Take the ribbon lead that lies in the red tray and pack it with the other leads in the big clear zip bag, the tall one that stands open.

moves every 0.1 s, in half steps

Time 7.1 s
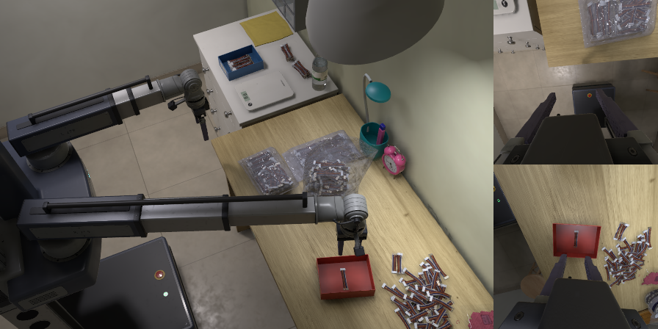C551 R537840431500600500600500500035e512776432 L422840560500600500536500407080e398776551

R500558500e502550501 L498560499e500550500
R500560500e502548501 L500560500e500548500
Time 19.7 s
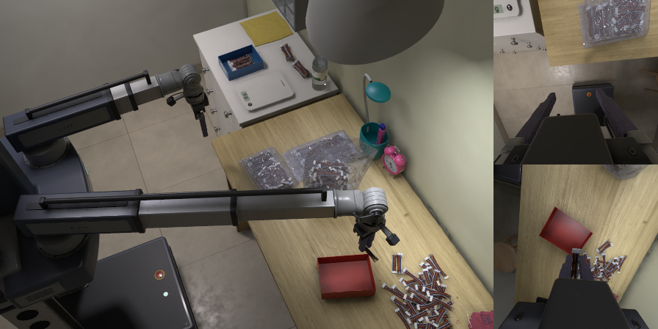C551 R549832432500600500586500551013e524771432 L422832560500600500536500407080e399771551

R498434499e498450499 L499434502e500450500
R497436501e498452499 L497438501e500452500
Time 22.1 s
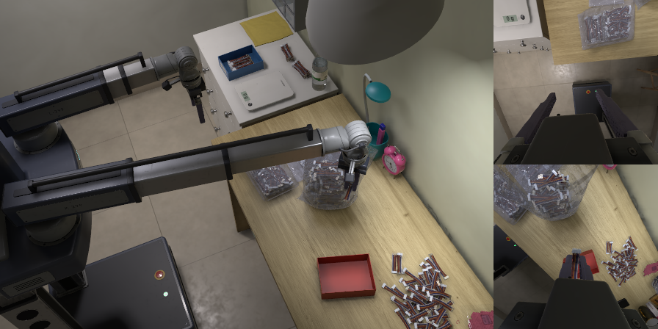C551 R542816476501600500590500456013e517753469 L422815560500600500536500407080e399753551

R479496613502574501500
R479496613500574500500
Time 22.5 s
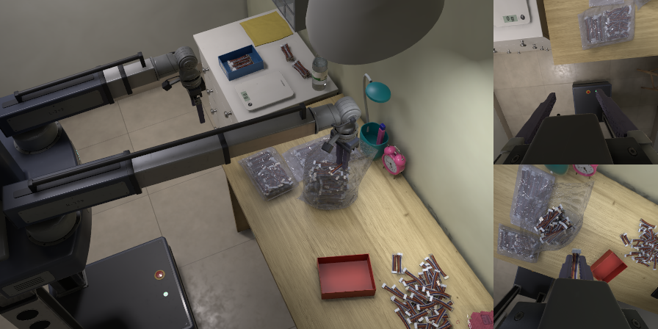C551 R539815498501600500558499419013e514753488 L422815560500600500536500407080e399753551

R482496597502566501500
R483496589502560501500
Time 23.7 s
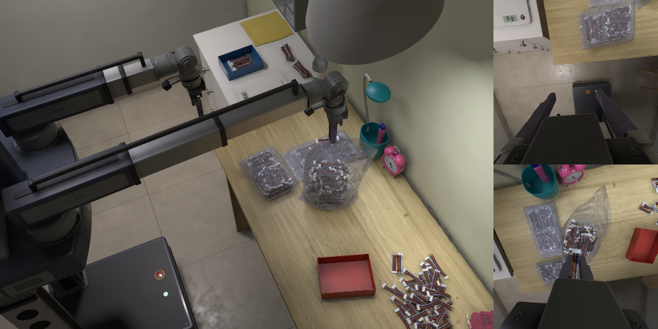C551 R534815522501600500509500400013e510753511 L422815560500600500536500407080e399753551

R493496508
R496496505
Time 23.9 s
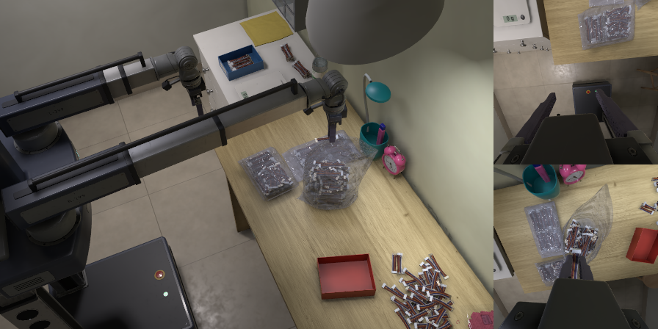C551 R533815523501600500509500400013e510753512 L422815560500600500536500407080e399753551

hold
hold
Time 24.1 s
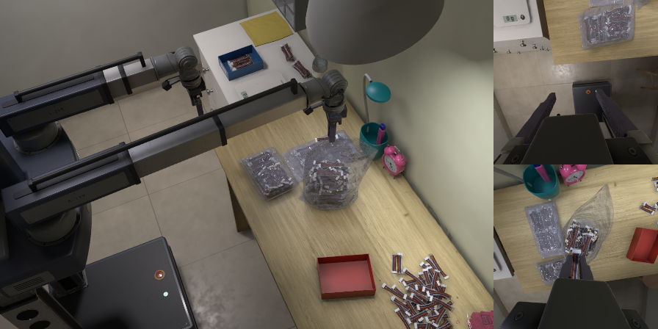C551 R533815523501600500509500400013e510753513 L422815560500600500536500407080e399753551

R499496496500492500500
R502496494500484500500
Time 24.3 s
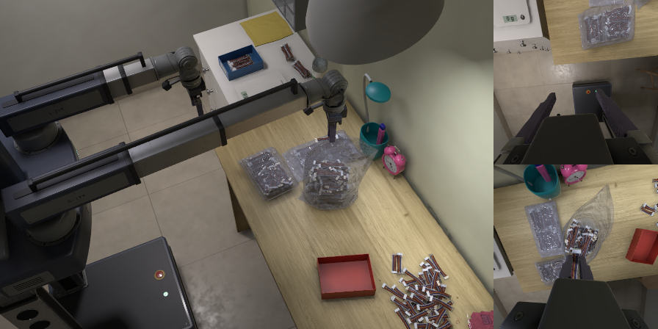C551 R534815522501600500512500401013e510753512 L422815560500600500536500407080e399753551

R502496492500484500500
R502496494500488500500
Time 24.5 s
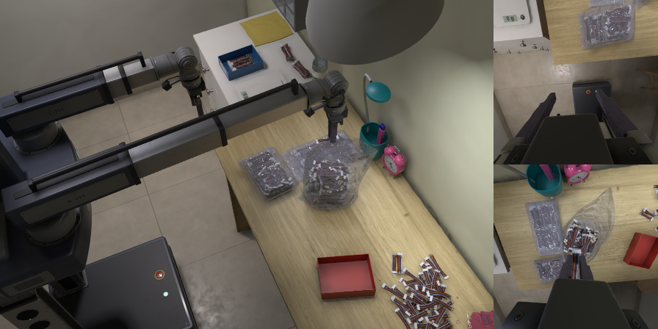C551 R534815522501600500517500401013e510753512 L422815560500600500536500407080e399753551

hold
hold
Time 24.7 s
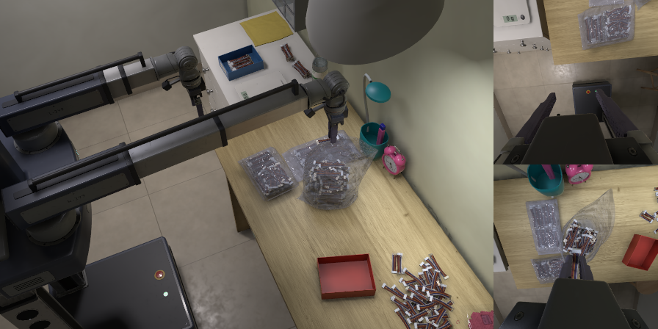C551 R534815522501600500519500402013e510753512 L422815560500600500536500407080e399753551

hold
R498500499 L498500499
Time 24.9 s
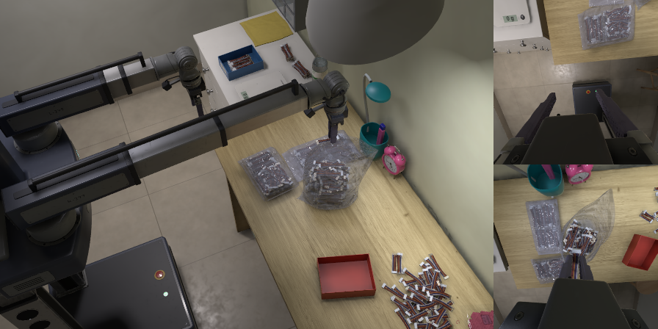C551 R534815522501600500519500402013e510753512 L422815560500600500536500407080e399753551

R498508499e500512500 L498510499e500512500
R498522499e500526500 L498524499e500526500
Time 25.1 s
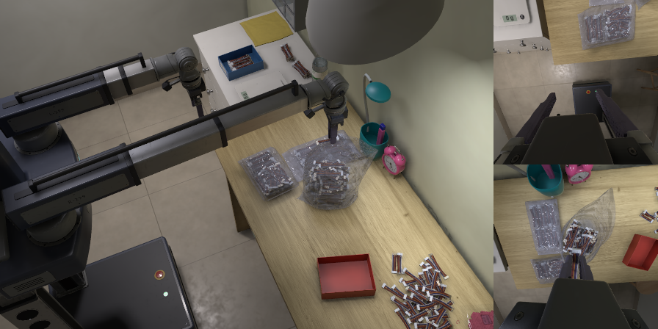C551 R534817522501600500519500402013e510753512 L422817560500600500536500407080e399753551

R498538499e500538500 L498538499e500538500
R498550499e500546500 L498552499e500546500
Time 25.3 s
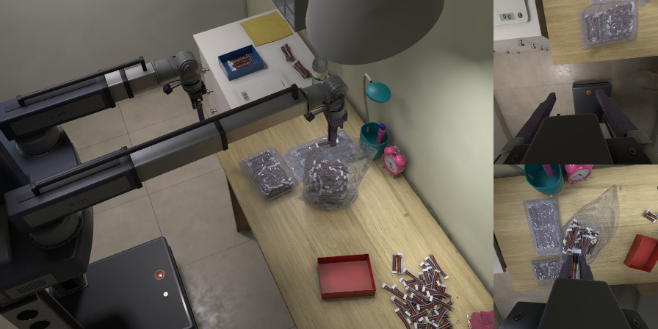C551 R534821522501600500519500402013e510757512 L422821560500600500536500407080e399757551

R498560499e500550500 L498562499e500550500
R498560499e500550500 L500562500e500550500
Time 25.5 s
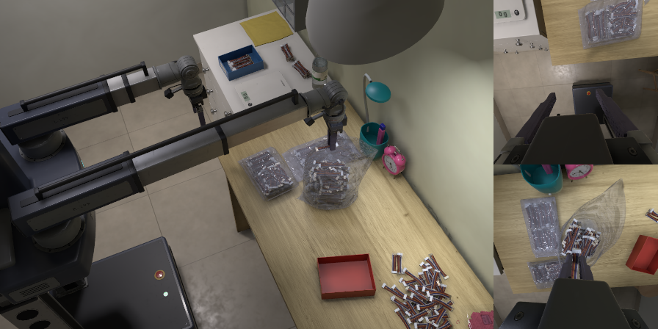C551 R534826522501600500519500402013e510762512 L422826560500600500536500407080e398762551

R498558499e502550501 L500560500e500550500
R500558500e502548501 L498560499e500548500
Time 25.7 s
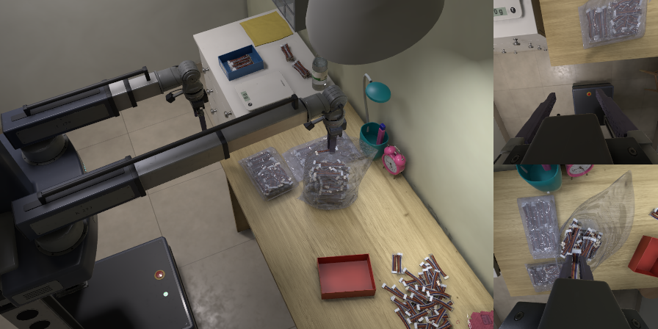C551 R534831522501600500519500402013e510767512 L422831560500600500536500407080e399767551

R500560500e502548501 L498560499e500548500
R498560499e500548500 L498560499e500548500
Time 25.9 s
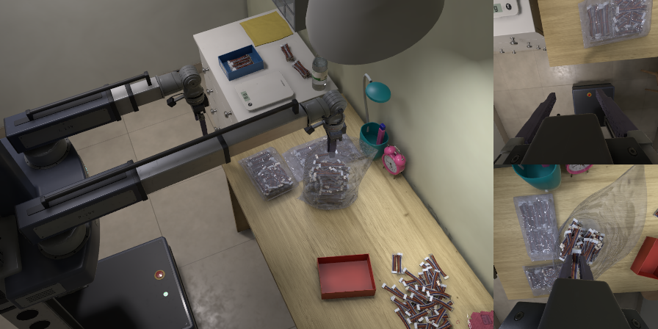C551 R534836522501600500519500402013e510772512 L422836560500600500536500407080e398772551

R498560499e500548500 L500560500e500548500
R498560499e500548500 L498560499e500548500
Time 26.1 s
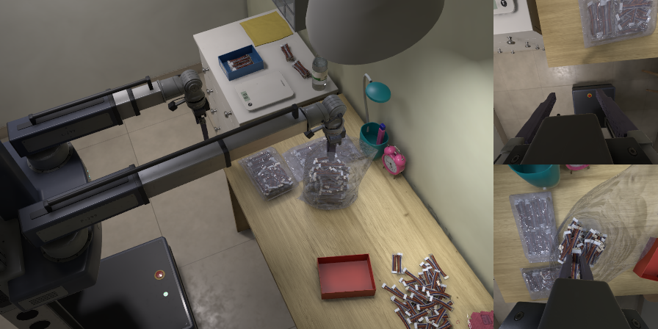C551 R534841522501600500519500402013e510777512 L422841560500600500536500407080e399777551

R498560499e500550500 L498560499e500550500
R498556499e500548500 L498558499e500548500
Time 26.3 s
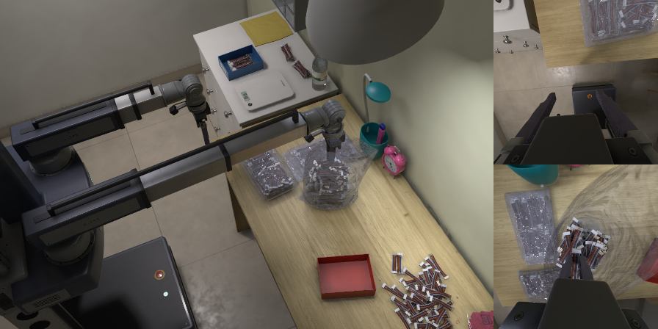C551 R534846522501600500519500402013e510782512 L422846560500600500536500407080e398782551

R498548499e500548500 L499550497e500548500
R500534500e502538501 L499536497e500538500
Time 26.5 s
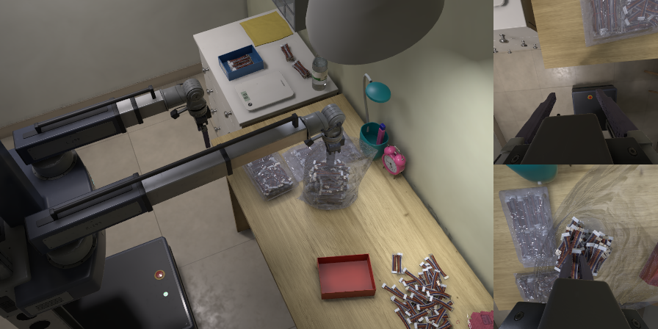C551 R534851522501600500519500402013e510787512 L422851560500600500536500407080e399787551

R500516500
L500500500
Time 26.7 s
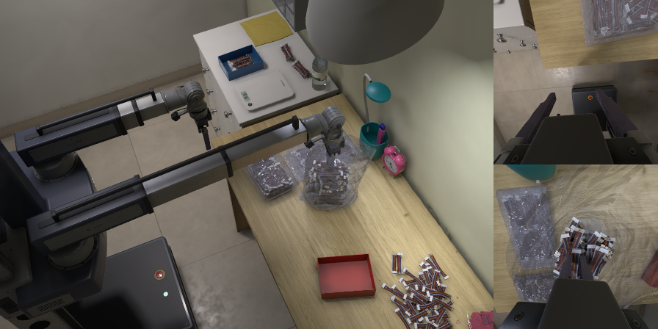C551 R534852522501600500519500402013e510790512 L422852560500600500536500407080e398790551

hold
hold
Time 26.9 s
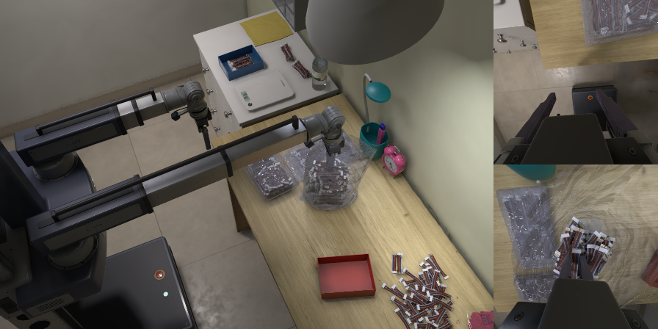C551 R534852522501600500519500402013e510789512 L422852560500600500536500407080e399789551

hold
hold
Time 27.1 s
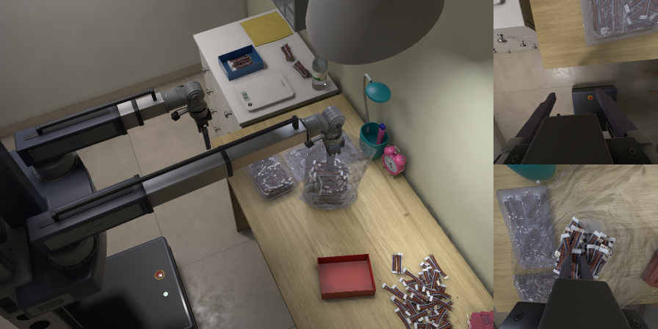C551 R534852522501600500519500402013e510789512 L422852560500600500536500407080e399789551

R498498499500500500511
hold
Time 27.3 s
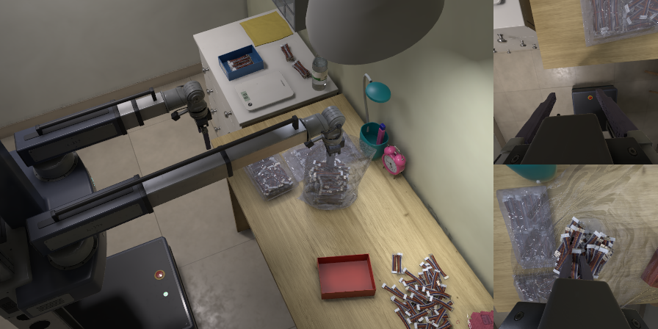C551 R534852522501600500519500402014e510789512 L422852560500600500536500407080e399789551

hold
hold
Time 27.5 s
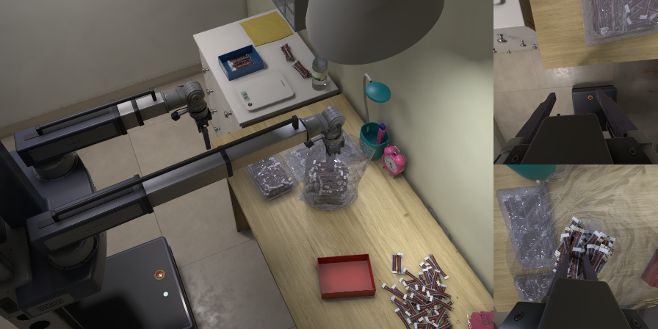C551 R534852522501600500519500402024e510789512 L422852560500600500536500407080e399789551

hold
hold
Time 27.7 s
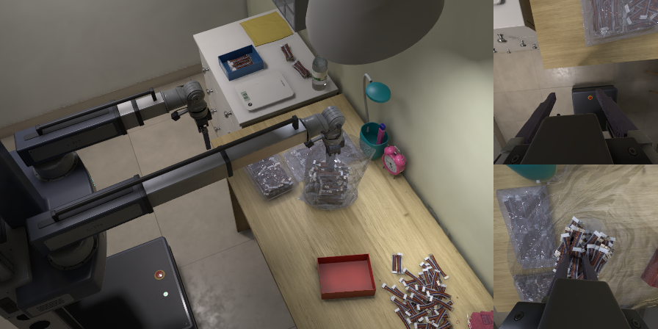C551 R534852522501600500519500402024e510789512 L422852560500600500536500407080e399789551

hold
hold
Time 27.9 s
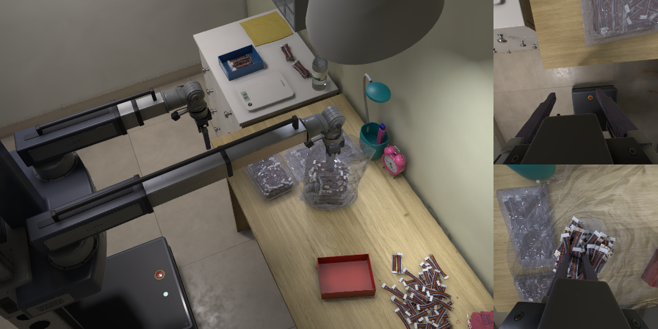C551 R534852522501600500519500402024e510789512 L422852560500600500536500407080e399789551

hold
hold
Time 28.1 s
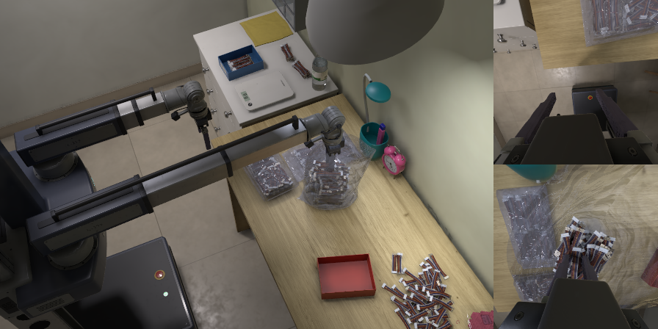C551 R534852522501600500519500402024e510789512 L422852560500600500536500407080e399789551

hold
hold
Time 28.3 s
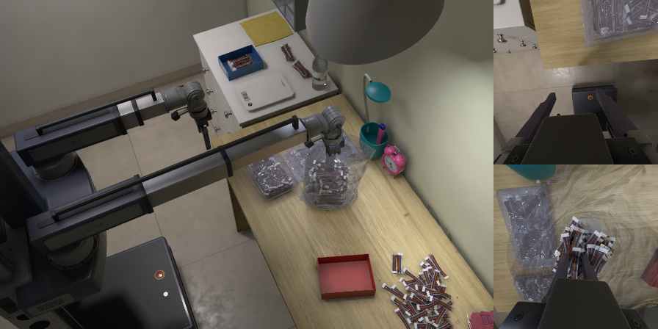C551 R534852522501600500519500402024e510789512 L422852560500600500536500407080e399789551

hold
hold
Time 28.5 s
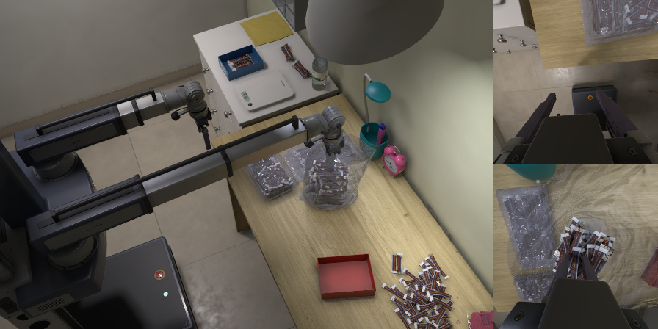C551 R534852522501600500519500402024e510789512 L422852560500600500536500407080e399789551

hold
hold
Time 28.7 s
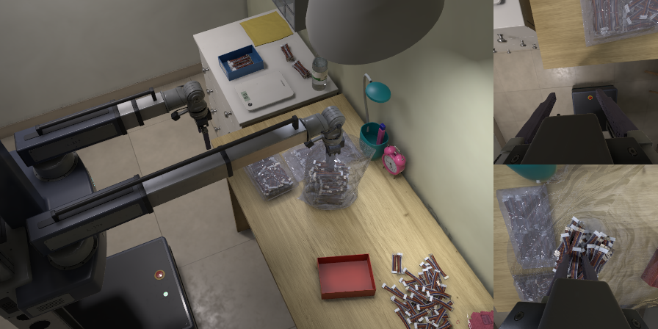C551 R534852522501600500519500402024e510789512 L422852560500600500536500407080e399789551

hold
hold
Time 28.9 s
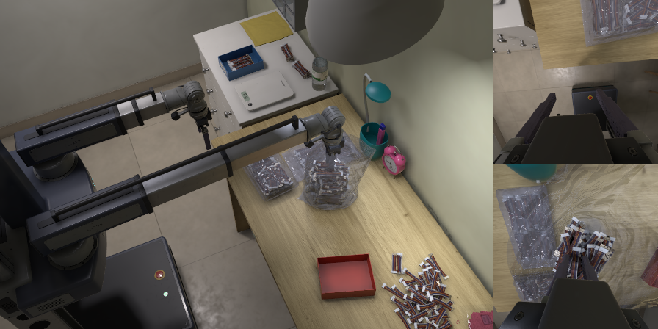C551 R534852522501600500519500402024e510789512 L422852560500600500536500407080e399789551

hold
hold
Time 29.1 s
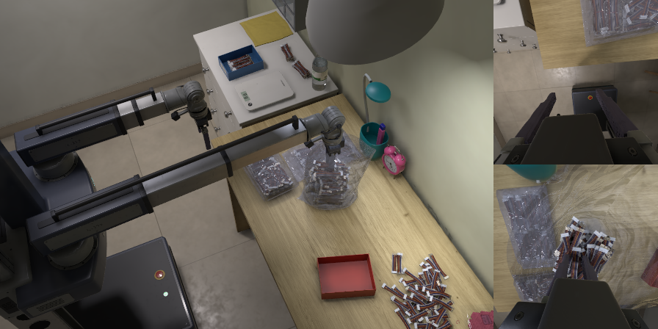C551 R534852522501600500519500402024e510789512 L422852560500600500536500407080e399789551

hold
hold
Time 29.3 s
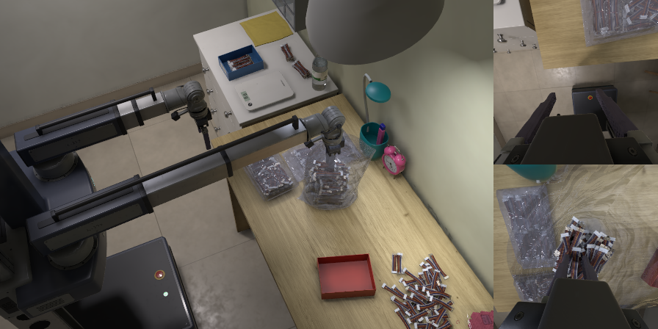C551 R534852522501600500519500402024e510789512 L422852560500600500536500407080e399789551

hold
hold
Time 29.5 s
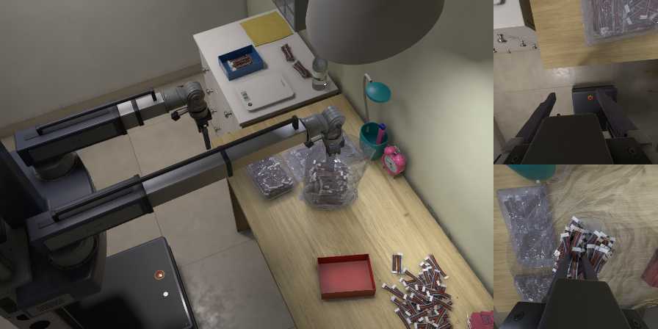C551 R534852522501600500519500402024e510789512 L422852560500600500536500407080e399789551

hold
hold
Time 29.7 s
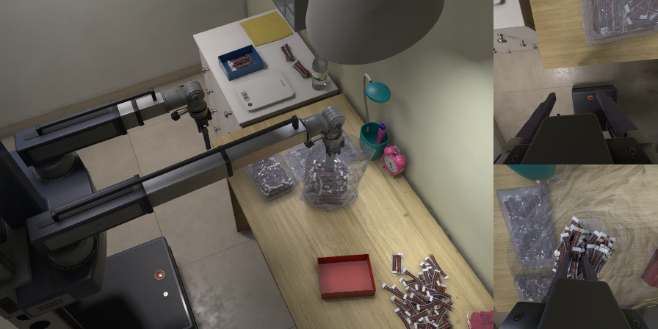C551 R534852522501600500519500402024e510789512 L422852560500600500536500407080e399789551

hold
hold
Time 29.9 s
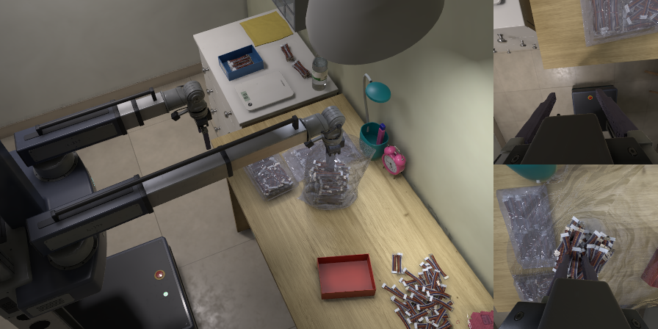C551 R534852522501600500519500402024e510789512 L422852560500600500536500407080e399789551

hold
hold
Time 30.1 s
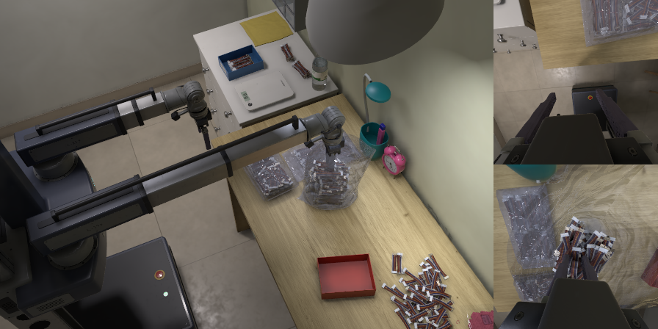C551 R534852522501600500519500402024e510789512 L422852560500600500536500407080e399789551

hold
hold
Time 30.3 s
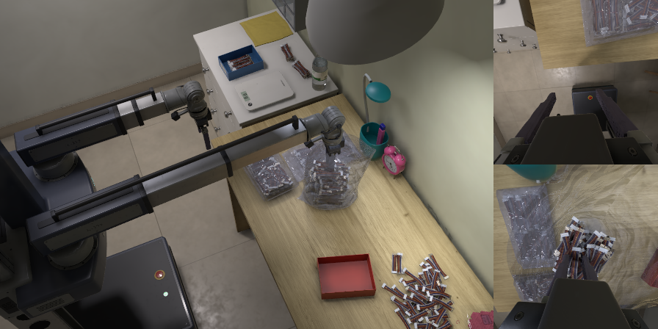C551 R534852522501600500519500402024e510789512 L422852560500600500536500407080e399789551

hold
hold
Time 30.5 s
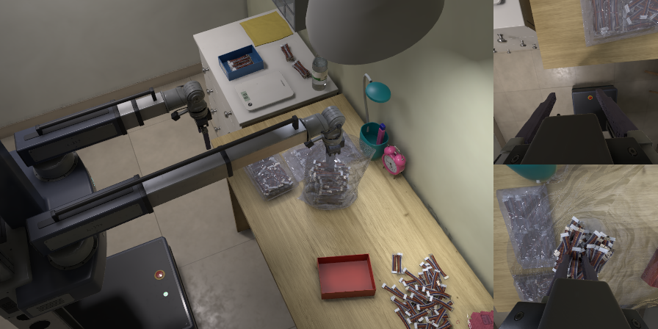C551 R534852522501600500519500402024e510789512 L422852560500600500536500407080e399789551

hold
hold
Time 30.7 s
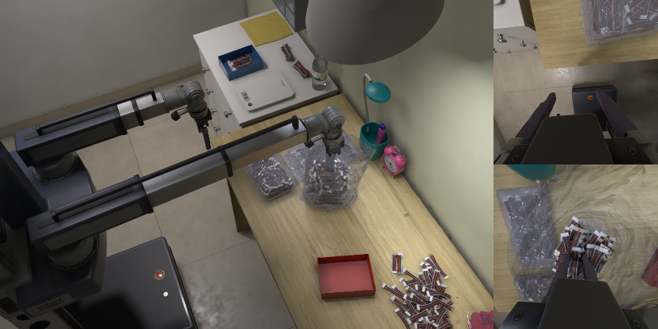C551 R534852522501600500519500402024e510789512 L422852560500600500536500407080e399789551

hold
hold
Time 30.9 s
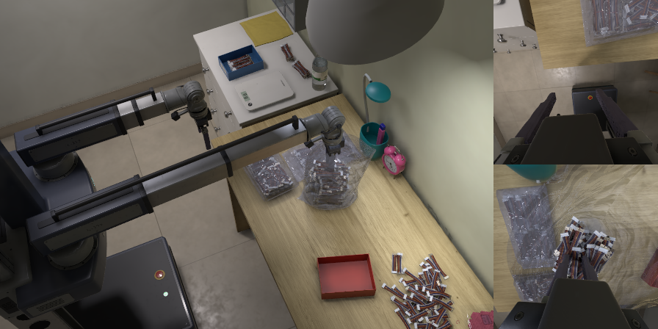C551 R534852522501600500519500402024e510789512 L422852560500600500536500407080e399789551

hold
hold
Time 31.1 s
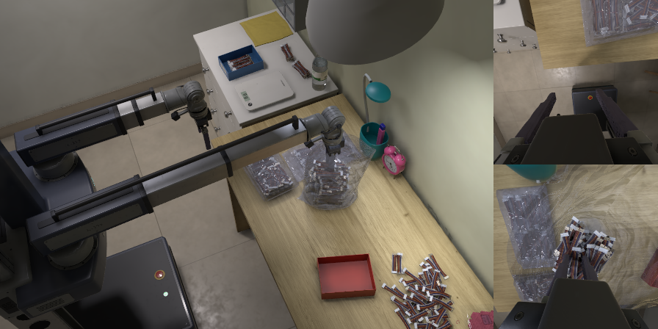C551 R534852522501600500519500402024e510789512 L422852560500600500536500407080e399789551

hold
hold
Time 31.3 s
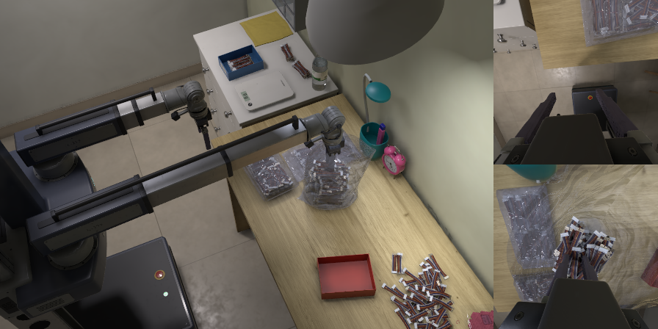C551 R534852522501600500519500402024e510789512 L422852560500600500536500407080e399789551

hold
hold
